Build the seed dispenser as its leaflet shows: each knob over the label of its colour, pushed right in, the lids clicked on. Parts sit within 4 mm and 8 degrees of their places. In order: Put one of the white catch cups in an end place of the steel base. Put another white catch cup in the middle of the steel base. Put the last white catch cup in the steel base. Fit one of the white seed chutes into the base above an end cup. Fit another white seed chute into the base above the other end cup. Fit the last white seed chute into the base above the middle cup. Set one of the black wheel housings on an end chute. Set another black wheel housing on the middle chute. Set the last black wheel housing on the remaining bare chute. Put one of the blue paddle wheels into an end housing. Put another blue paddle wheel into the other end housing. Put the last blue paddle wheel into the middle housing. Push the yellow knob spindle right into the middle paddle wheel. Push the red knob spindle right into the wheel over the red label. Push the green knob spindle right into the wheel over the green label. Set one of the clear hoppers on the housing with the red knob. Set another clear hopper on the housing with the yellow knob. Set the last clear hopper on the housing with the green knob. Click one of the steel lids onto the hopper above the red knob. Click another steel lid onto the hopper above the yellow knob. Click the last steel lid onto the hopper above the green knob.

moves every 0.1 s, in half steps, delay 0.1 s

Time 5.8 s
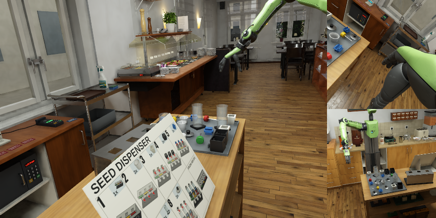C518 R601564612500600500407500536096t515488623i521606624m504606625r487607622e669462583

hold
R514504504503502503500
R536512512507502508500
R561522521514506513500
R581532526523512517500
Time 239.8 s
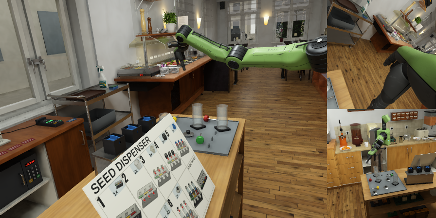C518 R525547586512597522479481596071t515488623i515605624m506543574r490540566e586536524

R498500495 B500500490
R498500495
hold
hold
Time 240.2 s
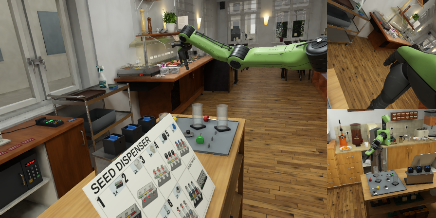C518 R528547589513597522480481596071t515488623i515605624m506543574r490540566e588536526

hold
R500498500
hold
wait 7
R491522496500492491500t500508502i499493502
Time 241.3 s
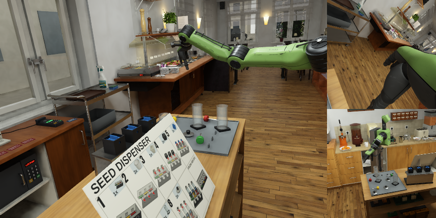C518 R527547588513597522480481596071t515488623i515605624m506543574r490540566e588536526

R478546494500482485500t500517502i499483502
R463576490500470476500t500516501i500484501
R456594486501462470500t500511500i500490500
R452610480502456466500t500509499i500491499
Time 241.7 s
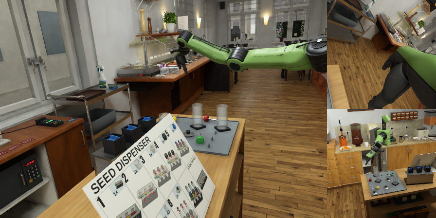C518 R523558587522594524463485592047t515504625i515588626m506543574r490540566e584540522

R453616478504452467500t500502500i500498500
R454618477504450467500t501507500i501493500m500500498r500500498
R458616476505450469500t500501500i500499500m501500500r500499500
R464606477507454475500t500506500i500494500m500500499r500500499
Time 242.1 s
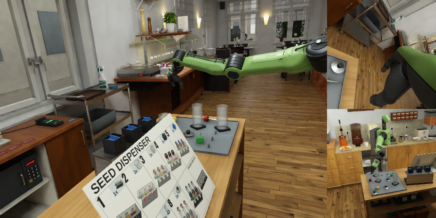C518 R515579584533588535435494576039t515509624i515584626m506544574r490540566e581547517

R471594478507458479500t500502500i500499500m500500501r500500501
R476574480506466483500t500503500i500496500
R483554484503474488500t500501500i500501500
R492528490502486495500
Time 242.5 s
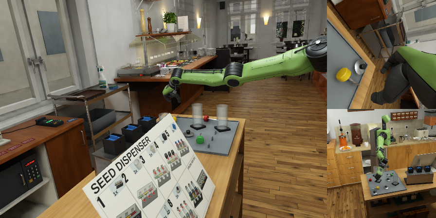C518 R508599580535580549415504553033t515513624i515579626m506543574r490540566e578554512

R497508497
R500500500t500499500
hold
R500502500
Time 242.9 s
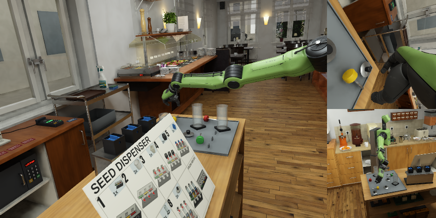C518 R507603579534578552412506548033t515514624i515580626m506544574r490540566e578555511

R497520497499498502500
R495542496498496504500
R494564493498494508500
R495572491498494508500
